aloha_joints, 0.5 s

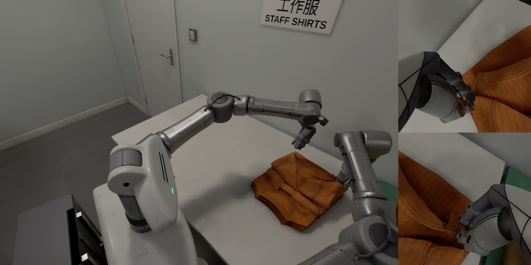R joints 87 32 -64 59 80 -91 43, 782 -135 128, -45 0 -89, 89 0 -45, 0, tips 19 50 131, 27 63 136, 7 60 136, -11 53 132. L joints 99 32 -80 62 92 -83 51, 772 65 178, -40 1 -92, -92 1 40, 0, tips 18 -47 133, 25 -58 135, 6 -55 135, -11 -55 131. Torso joints 589. Base. Camera 52 -257 792, 40 67 -63, 85 -53 -2
[1.730, 0.550, -1.395, 1.085, 1.614, -1.449, 0.882, 0.00, 0.018, -0.047, 0.133, 0.025, -0.058, 0.135, 0.006, -0.055, 0.135, -0.011, -0.055, 0.131, 1.514, 0.567, -1.118, 1.033, 1.389, -1.580, 0.751, 0.00, 0.019, 0.050, 0.131, 0.027, 0.063, 0.136, 0.007, 0.060, 0.136, -0.011, 0.053, 0.132, 0.589, 0.000, 0.000, 0.000]

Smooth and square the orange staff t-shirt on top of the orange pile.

[1.755, 0.717, -1.406, 1.452, 1.566, -1.413, 1.101, 0.00, 0.018, -0.050, 0.132, 0.025, -0.055, 0.134, 0.007, -0.055, 0.134, -0.011, -0.056, 0.131, 1.514, 0.566, -1.118, 1.033, 1.389, -1.580, 0.751, 0.00, 0.022, 0.080, 0.114, 0.021, 0.038, 0.125, 0.006, 0.046, 0.129, -0.011, 0.053, 0.132, 0.589, 0.000, 0.000, 0.000]
